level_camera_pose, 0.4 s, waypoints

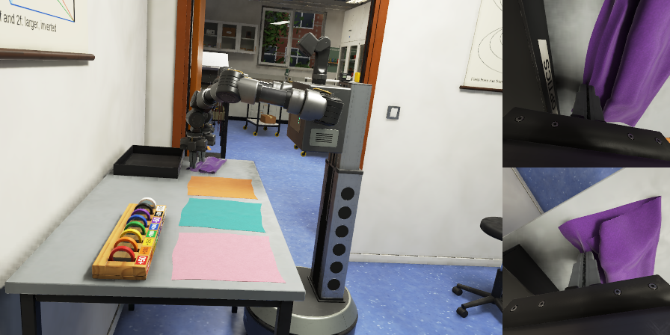R -197 450 1866, -1 100 0, 99 1 -13, 2. L -220 451 1725, 0 100 0, 99 0 -13, 2. Base. Camera 464, 2 25 97, 100 -9 0
R451613716499600500599501487002 L445613681500600500599500487002 B500500500

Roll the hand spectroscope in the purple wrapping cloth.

R453609716500600499599500488003 L447609681500600501599500487004
